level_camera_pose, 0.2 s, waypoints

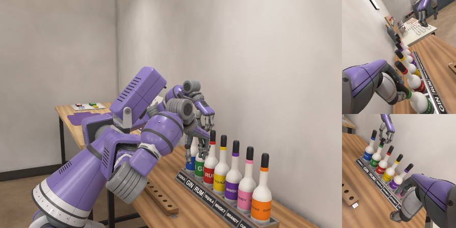R 97 402 1087, 0 100 -1, 74 1 67, 52, tips 15 14 125, 24 81 125, 7 81 126, -10 41 66. L 166 400 1471, 1 100 0, -66 1 75, 18, tips 16 -27 124, 24 -59 124, 6 -60 124, -10 -43 56. Base. Camera 703, 0 22 98, 100 -2 0
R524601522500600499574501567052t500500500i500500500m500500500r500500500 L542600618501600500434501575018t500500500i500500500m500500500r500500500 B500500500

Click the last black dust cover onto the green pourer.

R525601522499600499574501567052i500500501 L542600618500600500434500575003t503468488i497514495m500514494
